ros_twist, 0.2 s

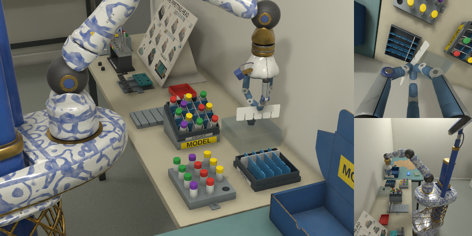R 464 -328 199, -1 1 -100, 42 91 0, 0, tips 0 -8 146, 5 4 146, -6 4 146. Base. Camera -450 -1193 818, 52 71 -47, 80 -60 -2

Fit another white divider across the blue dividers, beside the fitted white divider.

twist: {linear: {x: -0.001, y: -0.125, z: -0.167}, angular: {x: -0.03, y: 0.00, z: 0.45}}
gripper: {position: 0.008}
thumb: {thumb_x: 0.000, thumb_y: 0.000, thumb_z: 0.000}
index: {index_x: 0.000, index_y: 0.000, index_z: 0.000}
middle: {middle_x: 0.000, middle_y: 0.000, middle_z: 0.000}
cmd_vel: {linear: {x: 0.000, y: 0.000}, angular: {z: 0.00}}
